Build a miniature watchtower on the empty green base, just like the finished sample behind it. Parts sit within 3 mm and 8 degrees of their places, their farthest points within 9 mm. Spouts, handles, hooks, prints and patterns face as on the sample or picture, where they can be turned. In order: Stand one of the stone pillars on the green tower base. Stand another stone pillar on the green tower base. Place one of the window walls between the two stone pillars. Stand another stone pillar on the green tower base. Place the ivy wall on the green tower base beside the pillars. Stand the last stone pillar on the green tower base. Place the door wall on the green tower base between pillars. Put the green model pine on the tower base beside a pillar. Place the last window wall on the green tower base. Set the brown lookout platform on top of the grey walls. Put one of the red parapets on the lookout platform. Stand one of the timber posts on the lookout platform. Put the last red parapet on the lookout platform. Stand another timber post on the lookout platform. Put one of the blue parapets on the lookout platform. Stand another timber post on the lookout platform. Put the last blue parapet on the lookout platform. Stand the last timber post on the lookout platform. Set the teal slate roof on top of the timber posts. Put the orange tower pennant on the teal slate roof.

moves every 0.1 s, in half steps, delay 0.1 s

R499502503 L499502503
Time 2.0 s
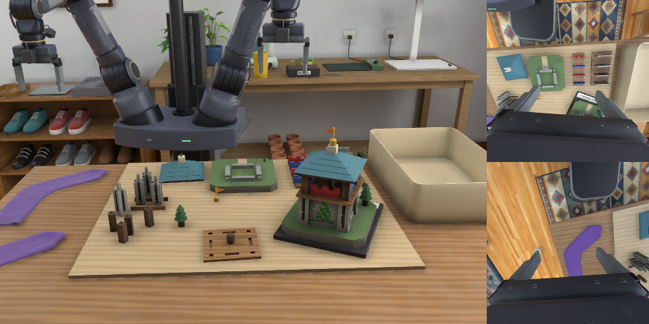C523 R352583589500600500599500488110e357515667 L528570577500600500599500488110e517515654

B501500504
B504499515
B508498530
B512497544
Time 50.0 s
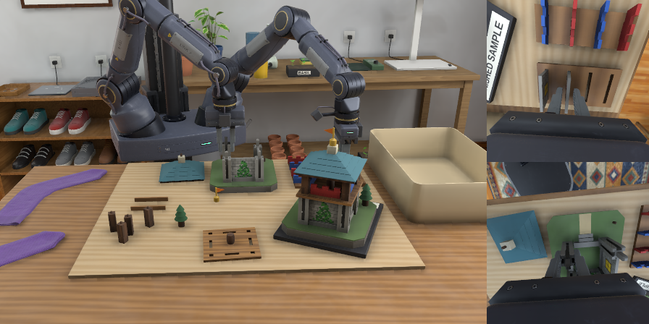C523 R487627573500600501600500502024e428525597 L573636566500600500498500600021e538544626

R497528502500500500500
R495516503
hold
R495508503
R495502503
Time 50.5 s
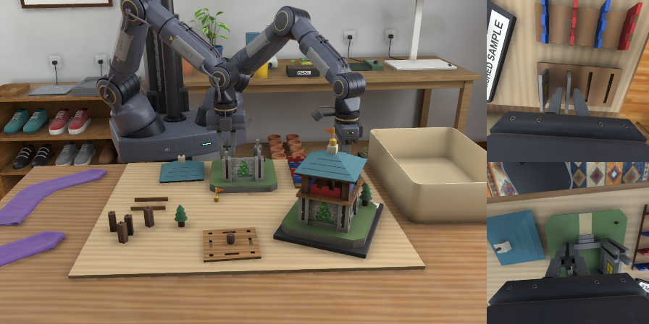C523 R488630572501600500600499502023e429526597 L573636566500600500498500600021e538544627

R495500503
hold
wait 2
R495500503500500500523 L498500501500500500479
hold
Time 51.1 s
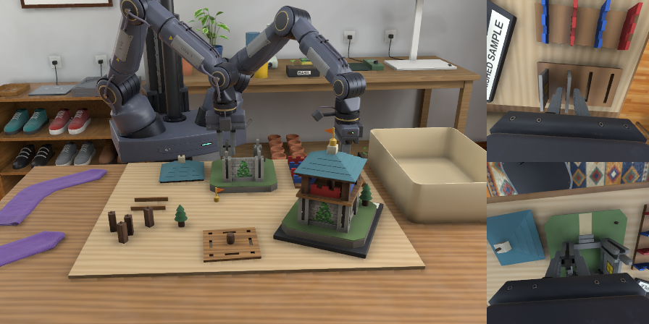C523 R488630572501600500600499502023e428526597 L573636566500600500498500600021e538543627

hold
R495500503501500502500
hold
hold
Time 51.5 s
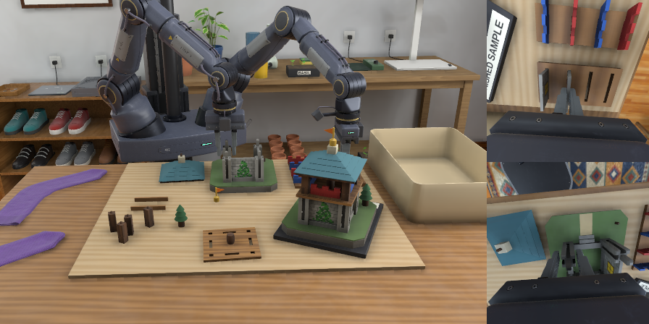C523 R487630573501600500600499502040e428526597 L573636566500600500498500600005e538543627

R498500501
R498488501 L497492502
R498470501 L497480502
R498452501 L498462501
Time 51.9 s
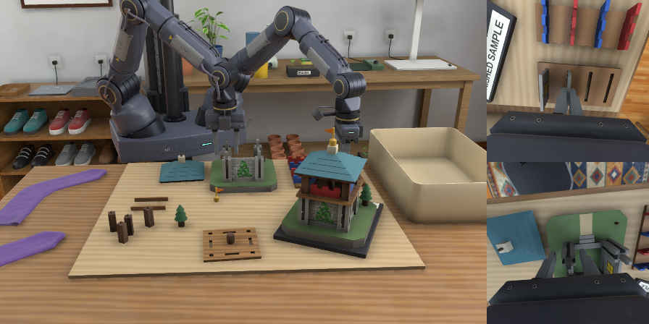C523 R487628573500600500600499502046e428526597 L573636566500600500498500600005e538543627

R496442498 L494446499
R484452487 L478438495
R470472469498498501500 L455442489
R449492440496498501500 L425448480
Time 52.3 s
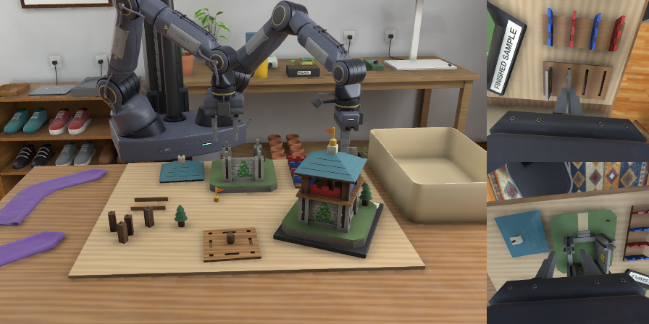C523 R486617571501600500600499502046e423522599 L571625565500600500498500600005e536539629

R434508417494496499500 L399456473
R428516401493496500500 L384462475
R433518393491496501500 L382466484
R443518387490494499500 L381466496
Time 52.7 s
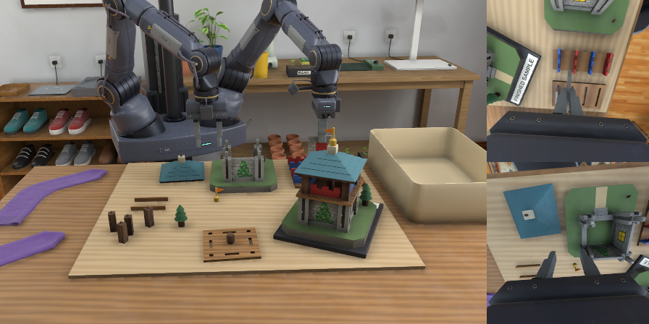C523 R474617555501600497600500505046e416522595 L552615560500600500498500600005e527532630

R454518385490494499500 L382466510
R463518381490494499500 L385468522e467466533
R473518377490494499500 L386468531
R482518381490494499500 L392470539
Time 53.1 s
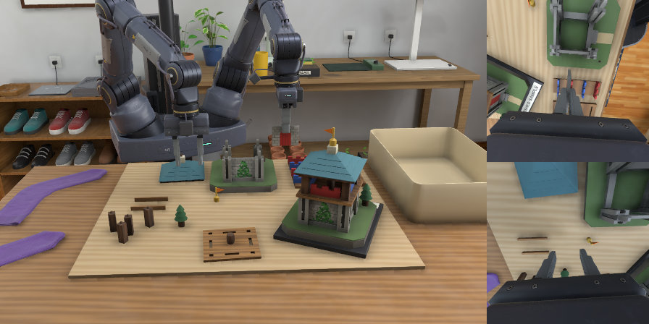C523 R464621529501599490600500509046e414528585 L526607561500600500498500600005e518524635

R491516384490496499500 L398472545
R499516403493498500500 L416480540
R504518426494498499500 L435490533
R504520455 L460504523
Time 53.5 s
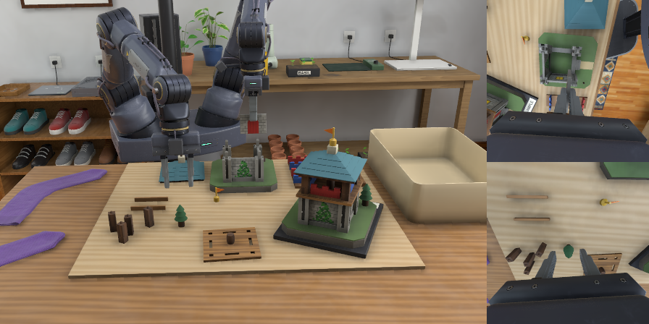C523 R461624504501599485599500512046e417541574 L505601569501600500498500600005e512518643

R502520477497498499500 L478512514
R502516492 L490512507
R502510499 L497510502
R501506502 L499508503
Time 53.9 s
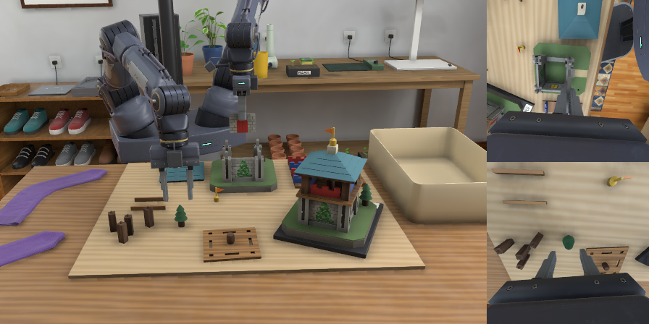C523 R462628497502599483599500514046e419547570 L499603573500600501498499600005e510517645

hold
R499504503
L500502500
hold
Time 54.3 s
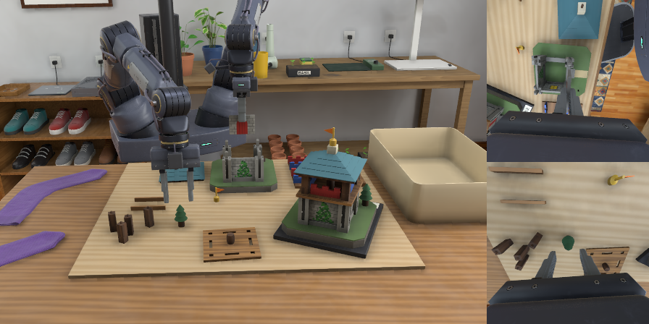C523 R462629497502598483599500514046e419547569 L499604573500600500498500600005e510517644

hold
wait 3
R501500502 L501502504
hold
hold
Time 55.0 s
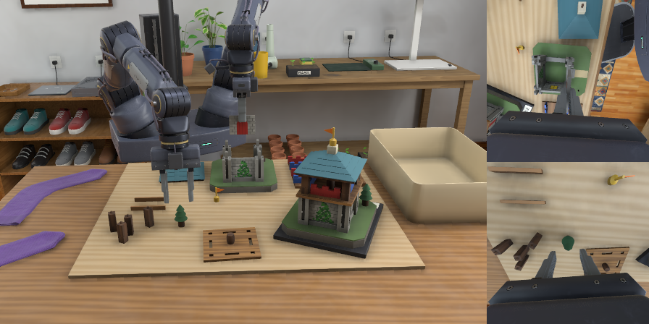C523 R462629497502598483599500514046e419547569 L499604573500600500498500600005e510517644

hold
R501514504 L499518503498498501500
R502530503 L501534504
R501548502 L501542504
R499556503 L499542503498500501500
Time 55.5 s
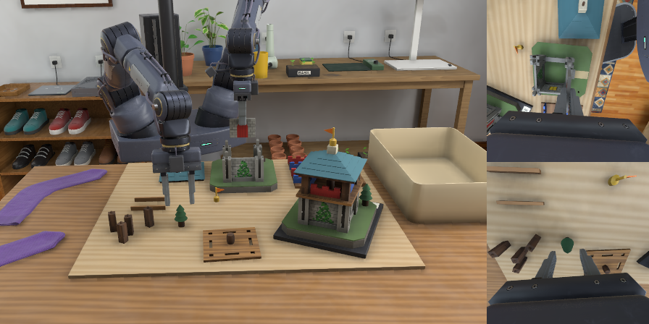C523 R462632498502598483599500514046e420548569 L499607573500600500497500600005e511517644

R499548503 L498534501
R498532501 L500524500
R498518501 L499532503
R499512503 L499544503
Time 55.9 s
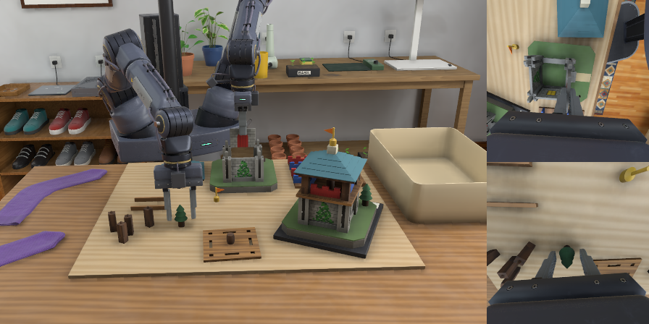C523 R462642498502599483599500514046e421552567 L500614573499600499497501600005e511518641

L498550501
L498550501
L501538502
L501524502
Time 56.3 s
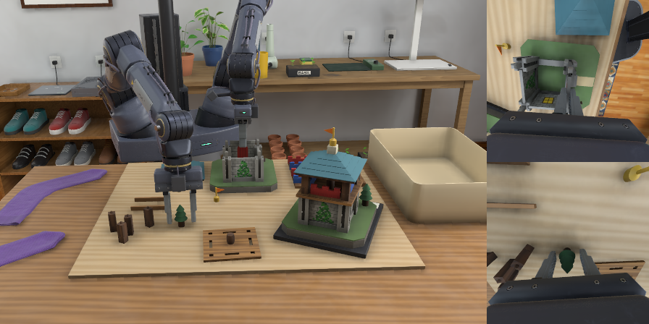C523 R462643498502598483599500514046e421553567 L499624573499600499497501600005e510521636

L499514503
L499510503
hold
hold
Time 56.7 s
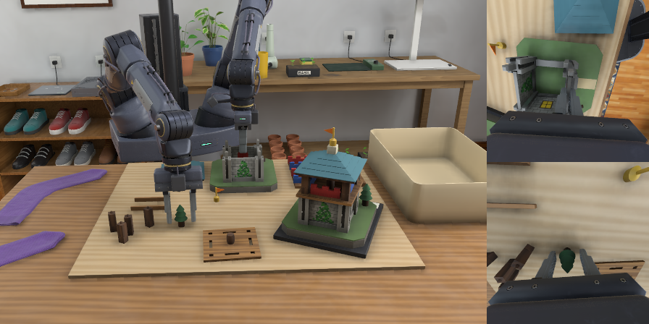C523 R462643498502598483599500514046e421553567 L499628573499600499497501600005e510522634

R498502501500500500480 L501506502500500500516
hold
hold
R501500502
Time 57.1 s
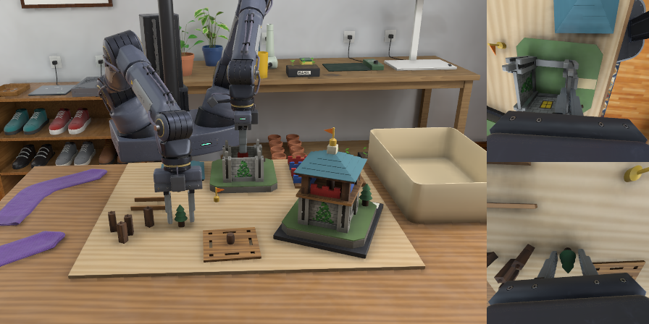C523 R462643498502599483599500514034e421553567 L499628573500600499497501600006e510522634

hold
hold
R499494503500500500495 L497490502
R498484501 L497474502
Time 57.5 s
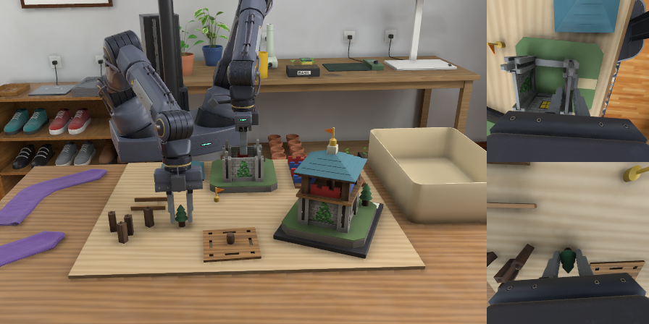C523 R462643498502599483599500514030e421553567 L500628573499600499497501600021e510522634

R498470501 L506450501
R499456503 L519428497
R509446511 L546426489
R524448522 L576446481
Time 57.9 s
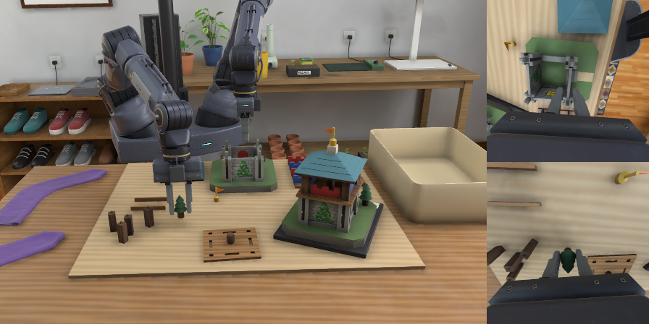C523 R462635498502599483599500514030e421550568 L502616572499600499497501600021e511519639

R543456541500502500500 L601476475
R564460561 L613500472
R576460577500502500500 L619518470
R579460582500502500500e531472540 L619528470
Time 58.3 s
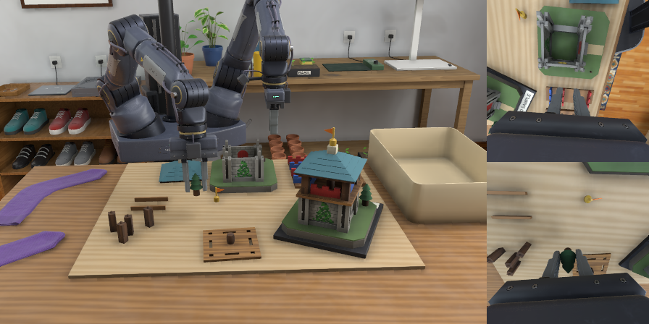C523 R474625508502598483599500513030e424544574 L525611566499600499497501600021e517521639

R577460586500502500500e531476540 L617534471501500497500
R577460589500504500500 L617538471
R569462588 L610538471
R566462591502502499500 L608536472
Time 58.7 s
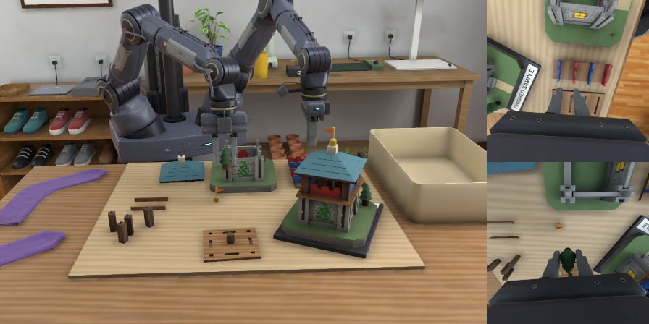C523 R491616526502598482599500510030e431538584 L551618559500600500497500600021e525531630

R562460596502504499500 L598534475499502498500
R557460599500504500500 L578532480
R547462601 L551528486
R539460608500502500500 L531526492
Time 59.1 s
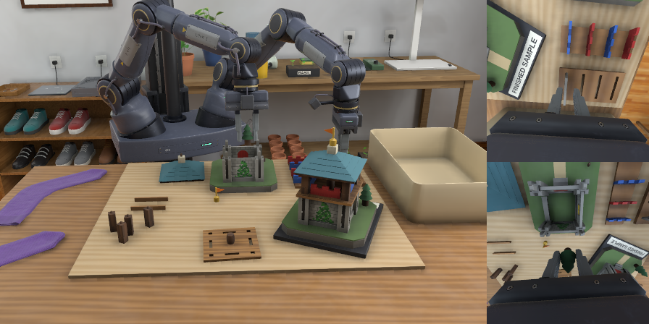C523 R504608547501598482600500508030e437533594 L571626554500600500498500600021e534545622

R533468610502504499500 L512520497
R529482610 L502512499
R526512602500502500500 L497508499
R522544588500504500500
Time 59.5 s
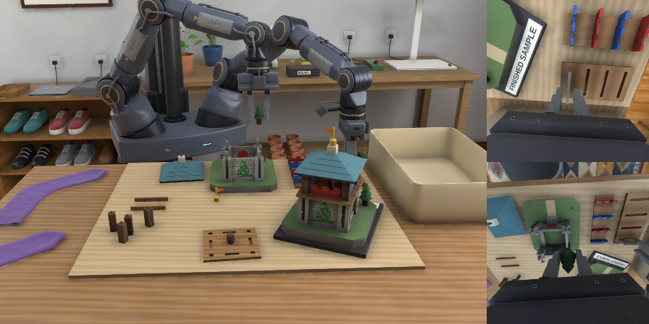C523 R512602571501598483600500506030e439528606 L574629553500600500498500600021e536550619

R516576568
R511596546 L498502501
R505596526500502500500
R500584514
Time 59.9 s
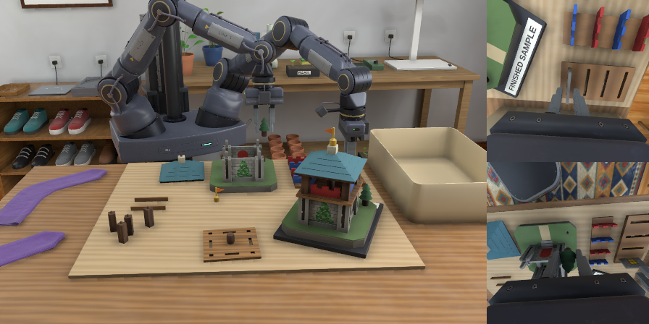C523 R516616583500598483600500504030e445530612 L574630553500600500498500600021e536550619

R497562507
R497542502
R498526501
R498516501
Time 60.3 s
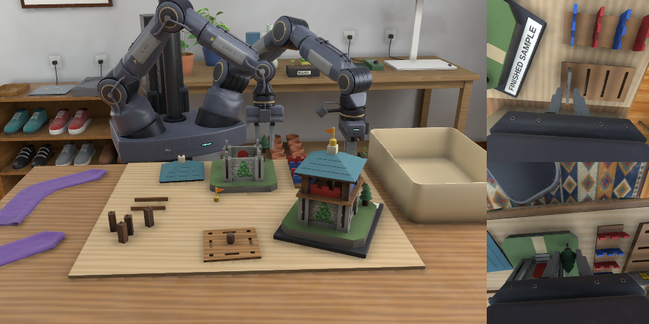C523 R516631585500598483600500503030e450534612 L574630553500600500498500600021e536550619

R497508499
R497504499
hold
R497502502
hold
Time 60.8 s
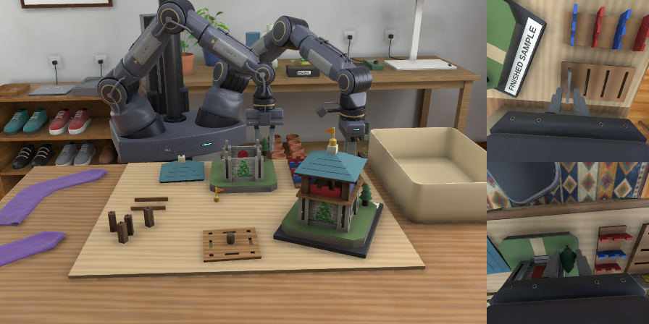C523 R516633585500598483600500503030e451535612 L574630553500600500498500600021e536550619

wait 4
L496500501
R497502499
hold
hold
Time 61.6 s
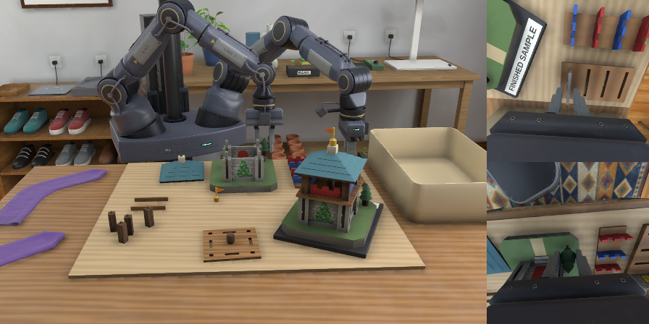C523 R516633585500598483600500503030e451535612 L573630553500600500498500600021e536550619

R497500502
R497502502 L497502502
R497508499500502500500 L497510502
R496516498 L496522505501498502500
R496518498499502498500 L498528504e509512499
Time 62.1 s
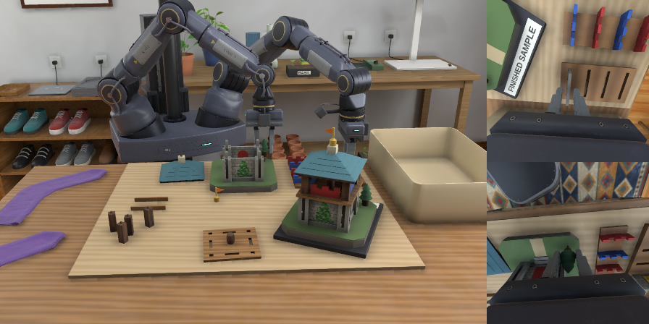C523 R516634585500598483600501503030e451535612 L573631553500600500498500600021e536550619

R497516499 L497524502e509510499
R497516502 L497518502
R496518501 L498510501
R496516501 L498504501
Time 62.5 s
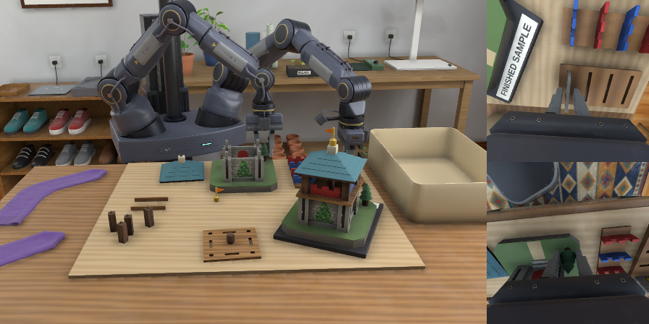C523 R516637585501598482600500502030e452536611 L573636554499600500497500600021e538552619

R496512501
R496508501
hold
R496506501
R496504501
R496502501
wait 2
R496502501500500500511 L498500501499500498479
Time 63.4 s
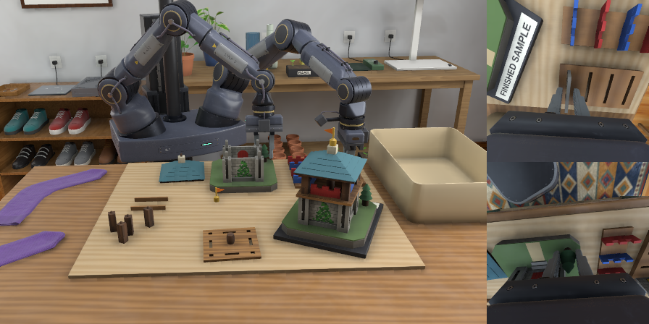C523 R516638584501598482600500502030e453537611 L573636554499600500497500600021e538552618

hold
hold
hold
hold
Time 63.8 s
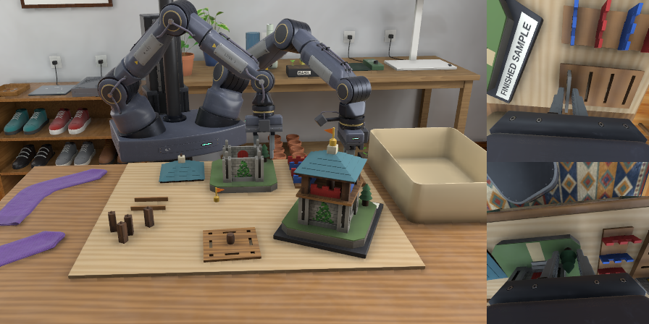C523 R516638584501598482600500502034e453536611 L573636554500600500497500600016e538552619

hold
R499494503
R498484501
R498462501
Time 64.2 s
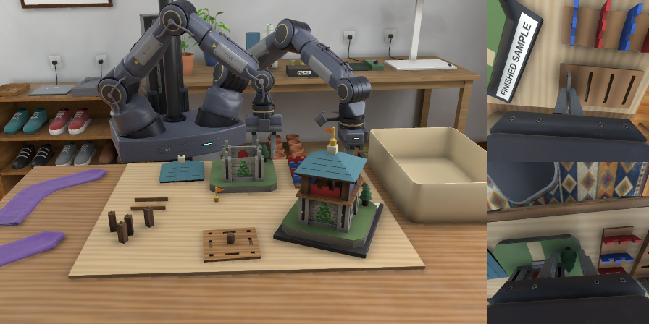C523 R515638584500598482600500502041e453536611 L573636554500600500497500600005e538552619

R498436501
R496422493498498501500 L497496502
R492416477496494501500 L497486502
R486430449493492500500 L497470499
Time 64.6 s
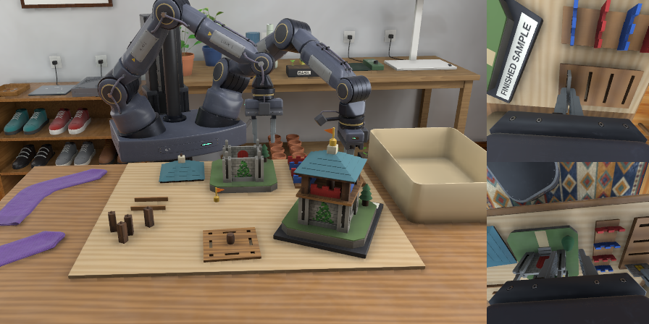C523 R515623583501598481600500503041e448532612 L573636554500600500497500600005e538552619

R479446416490488499500 L497454499
R474468393487486499500e470496457 L487444502500506500500
R472486384486484497500 L467438505500516500500
R471498383484482498500 L439442509502528499500
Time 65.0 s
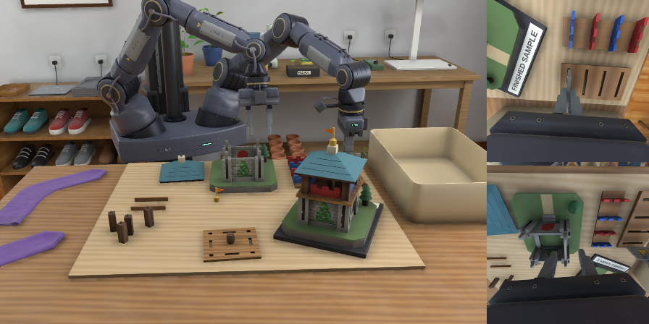C523 R511612564504596474599500513041e441529607 L572625554500600500501500600005e536548620

R472506384483482496500 L411448510502540499500
R472514380482482495500 L392452510500552500500
R471518383482480495500 L386460512500558500500
R474520383482480495500 L383464511501564502500
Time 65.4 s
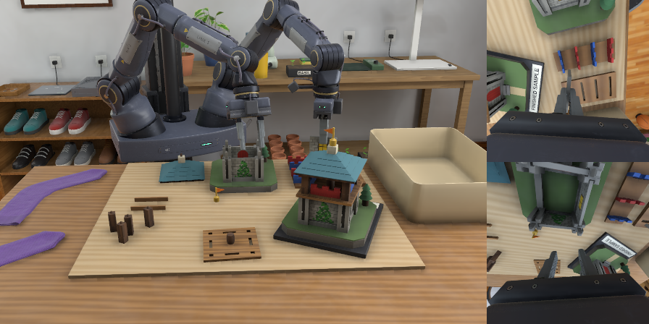C523 R506614538510593464596500527041e437531597 L552614555500600500533500594005e530536627

R475520385481480493500 L385466510501566502500
R474522383481480493500 L385464510500568500500
R474524386483480492500 L384464513500568500500
R475524388485482491500 L386464512501568502500
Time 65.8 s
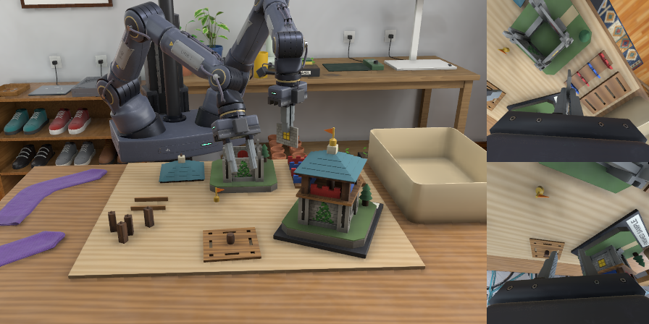C523 R500618512520587454591500541041e433536586 L527606558500600499575500567005e523528633

R476524387486482493500 L385466510501566502500
R477530391486484493500 L386472512500560500500
R478536400488486493500 L392480513500550500500e479494497
R482540417491488494500 L404492510500540500500e482498490
